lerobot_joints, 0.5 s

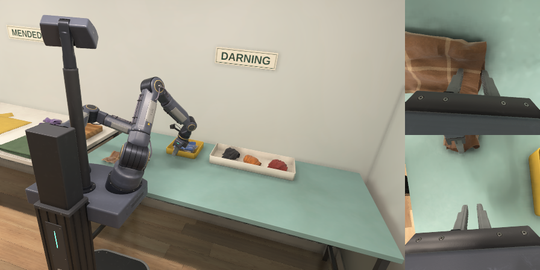R joints -26 46 -60 102 -132 -61 41, 458 -245 141, 3 38 -93, 100 -6 0, 18. L joints 11 83 54 93 -88 74 75, 444 -18 13, 0 1 -100, -8 -100 -1, 37. Torso joints 558. Base. Camera -830 -722 861, 89 22 -40, 27 -96 8
{"right_j1.pos": -25.7, "right_j2.pos": 46.0, "right_j3.pos": -59.7, "right_j4.pos": 101.5, "right_j5.pos": -131.5, "right_j6.pos": -61.0, "right_j7.pos": 40.8, "right_grip.pos": 16, "left_j1.pos": 11.1, "left_j2.pos": 83.1, "left_j3.pos": 54.0, "left_j4.pos": 93.2, "left_j5.pos": -88.3, "left_j6.pos": 73.9, "left_j7.pos": 75.1, "left_grip.pos": 34, "t1.pos": 558.3, "forward.pos": 0.0, "left.pos": 0.0, "turn_left.pos": 0.0}

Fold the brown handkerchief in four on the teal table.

{"right_j1.pos": -25.7, "right_j2.pos": 46.0, "right_j3.pos": -59.7, "right_j4.pos": 101.5, "right_j5.pos": -131.6, "right_j6.pos": -61.0, "right_j7.pos": 40.9, "right_grip.pos": 16, "left_j1.pos": 11.6, "left_j2.pos": 83.0, "left_j3.pos": 53.8, "left_j4.pos": 93.5, "left_j5.pos": -88.4, "left_j6.pos": 73.6, "left_j7.pos": 74.9, "left_grip.pos": 27, "t1.pos": 558.0, "forward.pos": 0.1, "left.pos": 0.0, "turn_left.pos": 0.0}
